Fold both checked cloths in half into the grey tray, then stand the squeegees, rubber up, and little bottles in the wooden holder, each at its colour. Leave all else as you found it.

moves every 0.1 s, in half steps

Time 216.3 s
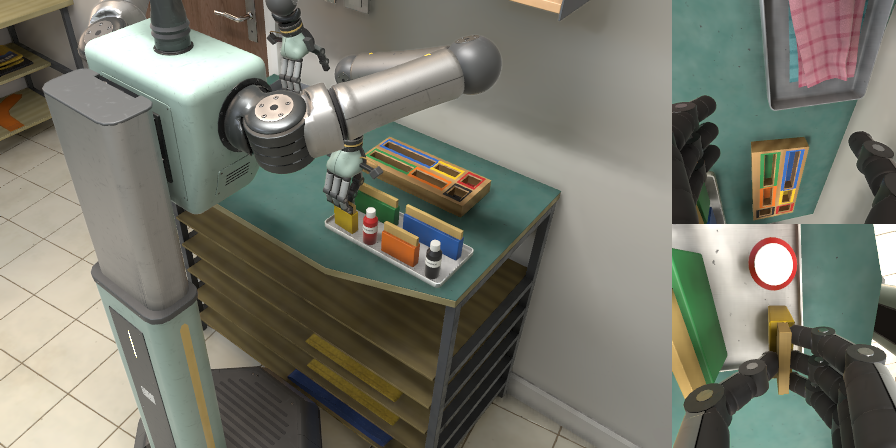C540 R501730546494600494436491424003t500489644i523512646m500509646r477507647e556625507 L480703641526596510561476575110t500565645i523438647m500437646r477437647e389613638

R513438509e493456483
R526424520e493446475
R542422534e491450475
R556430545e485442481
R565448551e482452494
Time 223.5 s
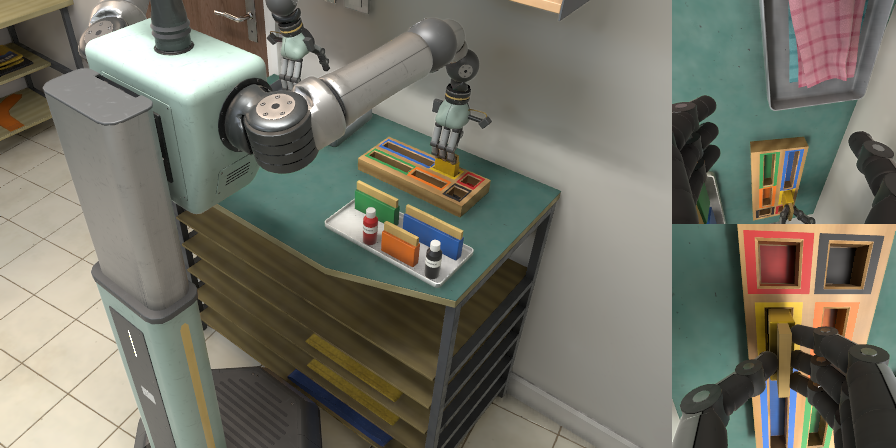C540 R567730594494600492444490418008t500486645i523514646m500511647r477509647e541630535 L480703641526596509561476575110t500565645i523438647m500437646r477437647e389613638

R499496496t500491500i500508500m500509500r500511500
R498480494t500486500i500511500m500511500r500514500
R497462490t500488500i500510500m500511500r500513500
R492454471t500493500i500506500m500507500
R485456444500502500500t500498500i500502500
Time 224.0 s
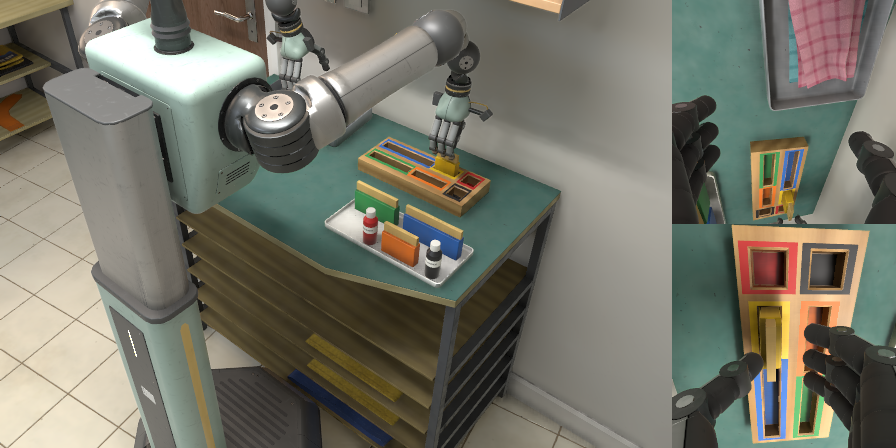C540 R566722590495600492444490418034t500473645i523525646m500524647r477524647e543624531 L479703641526596509561476575110t500565645i523438647m500437646r477437647e389613638

R482472418500504500500
R477488400498504501500
R476498395498504501500
R474500395500504500500
R474500397500504500500e528492405
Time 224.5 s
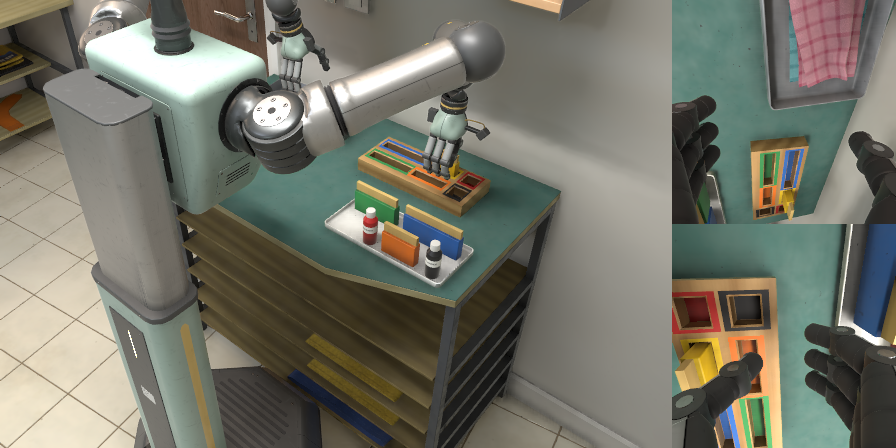C540 R559720564495600493440491420034t500473645i523525646m500525647r477525647e555618504 L480703641526596509561476575110t500565645i523438647m500437646r477437647e389613638

R474500395500506500500e521496407
R474500397e516502407
R474502397499504502500e511508410
R477502405499504502500
R480506416498504501500
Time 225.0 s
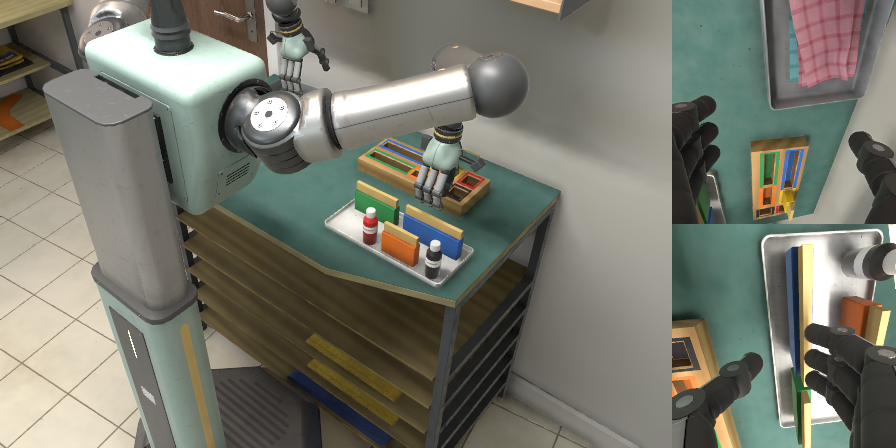C540 R552720536494600493437491423034t500473645i523525646m500525647r477525647e558619476 L480703641526596510561476575110t500565645i523438647m500437646r477437647e389613638

R485512444
R490516470
R495510489
R497502497
hold
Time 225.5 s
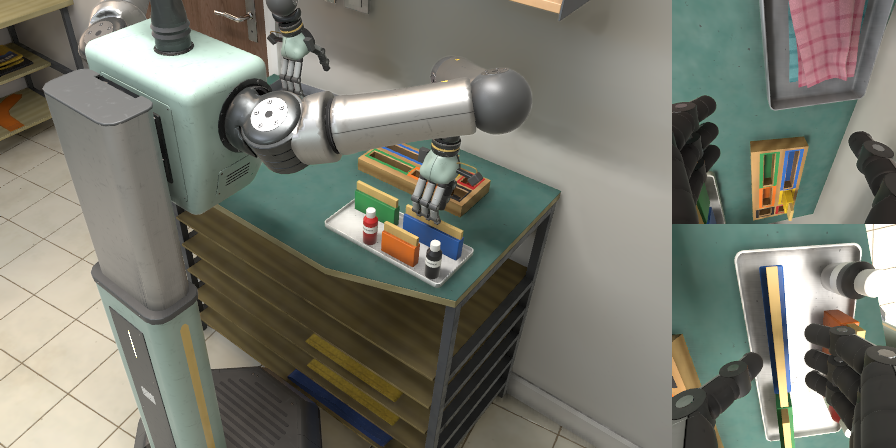C540 R551723531494600492437490423034t500473645i523525646m500525647r477525647e559622469 L480703641526596509561476575110t500565645i523438647m500437646r477437647e389613638

hold
R498514501502502499500t500501500i500499500m500498500r500497499
R497528503t500505500i500496500m500495500r500494499
R497532503502502499500m500495500r500494500
R498526501t500505500i500496500m500495500
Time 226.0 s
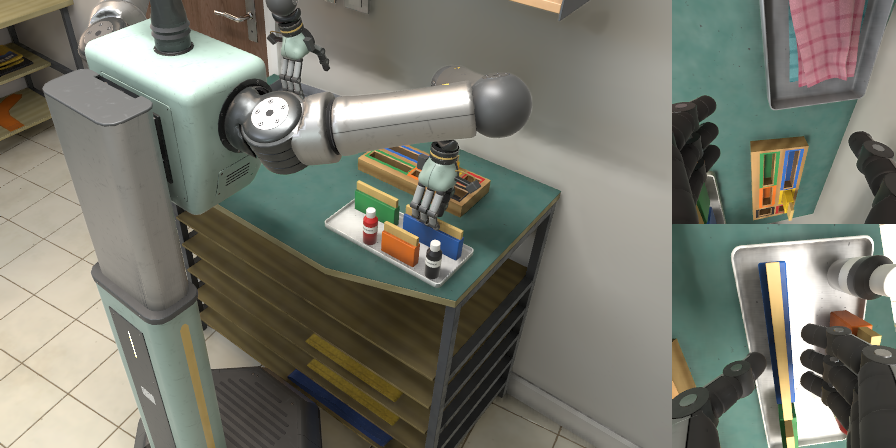C540 R550728531494600494436491424028t500476645i523523646m500521647r477521646e559624470 L480703641526596510561476575110t500565645i523438647m500437646r477437647e389613638

R498516499t500505500i500496500m500495500r500496500
R498504499t500505500i500496500m500495500r500495500
Rt500505500i500496500m500495500r500495500
Rt500505500i500496500m500495500r500495500
Rt500505500i500496500m500495500r500495500
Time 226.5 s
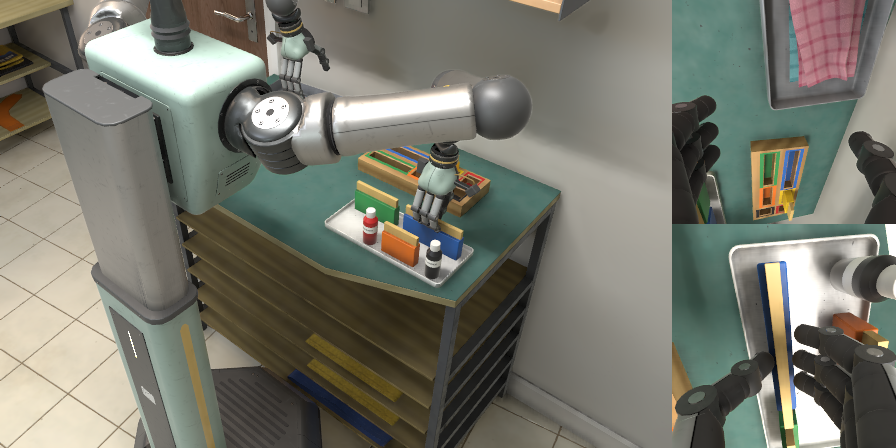C540 R551730531494600494435492424013t500483645i523517646m500514647r477514647e559625470 L480703641526596510561476575110t500565645i523438647m500437646r477437647e389613638

Rt500505500i500496500m500495500r500495500
Rt500505500i500496500m500495500r500495500
Rt500505500i500496500m500495500r500495500
Rt500499500i500496500m500499500r500499500
Ri500496500
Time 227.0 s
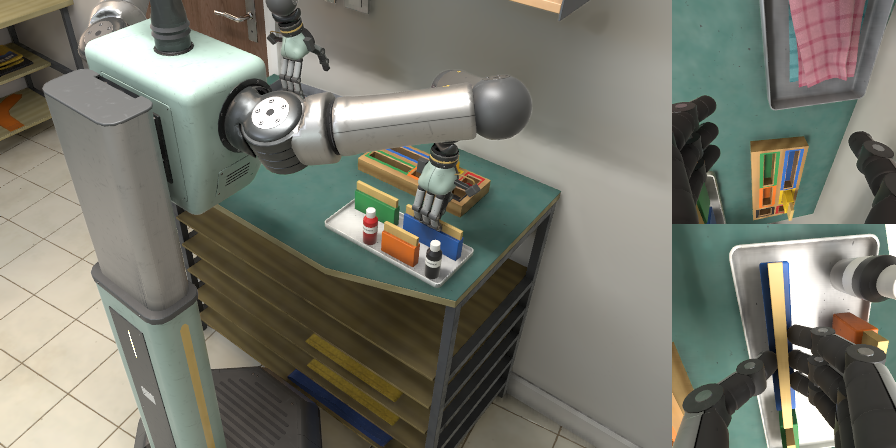C540 R551730531494600494435492424008t500485645i523511646m500510647r477510647e559625470 L480703641526596510561476575110t500565645i523438647m500437646r477437647e389613638

Ri500496500
Ri500495500
Rt500506498i500498499m500496498r500496498
Rt500517493i500493497m500490496r500491496
Rt500527486i500488494m500486494r500485494
Rt500529483i500486493m500484493r500484493
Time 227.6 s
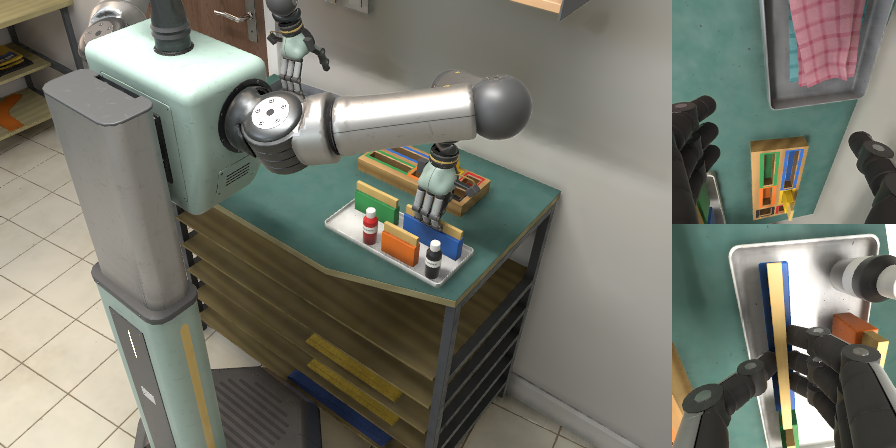C540 R551730531494600494435492424004t500487645i523509646m500508646r477508646e559625470 L480703641526596510561476575110t500565645i523438647m500437646r477437647e389613638

Ri500485493
Rt500527484
hold
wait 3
R496496501
hold
